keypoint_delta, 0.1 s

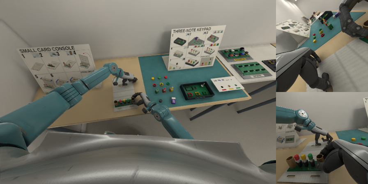R -33 571 273, -79 60 10, 6 -8 99, 16, tips 16 33 123, 21 64 125, 4 64 125. L -64 605 433, 0 100 0, -94 0 -35, 26, tips 15 -19 107, 16 -75 108, 6 -43 72. Base. Camera 601, 0 86 51, 100 0 0

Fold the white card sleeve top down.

R500502500501498514499501485t500515495i500491497m500493498 L501499498512500510484500499t501489497i502512496m500500497 B500500500
